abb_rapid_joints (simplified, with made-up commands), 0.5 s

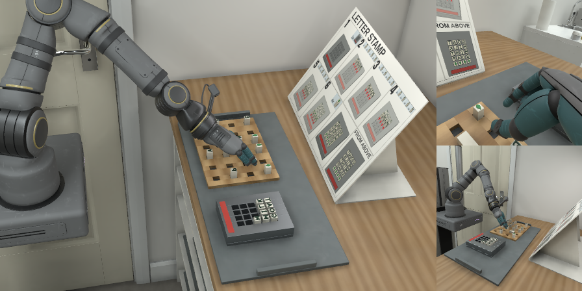R joints -67 39 -73 126 161 3 -68, 540 -53 70, 58 15 -80, 37 -92 10, 13, tips 12 22 105, 12 58 106, 5 37 62. Torso joints 533. Base. Camera 232 -1017 913, 19 76 -63, 98 -22 3
MoveAbsJ [-67.4,38.8,-73.4,125.8,161.0,3.2,-67.8], v10, fine, tool0;
g_MoveTo 12.6;
Set_thumb [12.3,22.1,104.6];
Set_index [12.4,58.1,105.8];
Set_middle [5.4,36.6,62.1];
Set_torso [532.8];
Set_base [0.0,0.0,0.0];

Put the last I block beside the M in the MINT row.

MoveAbsJ [-74.9,50.2,-72.2,120.8,165.9,-9.8,-41.2], v100, fine, tool0;
Set_thumb [12.2,22.1,104.6];
Set_index [13.1,57.7,105.2];
Set_middle [5.3,36.6,61.8];
Set_base [0.2,0.0,0.0];
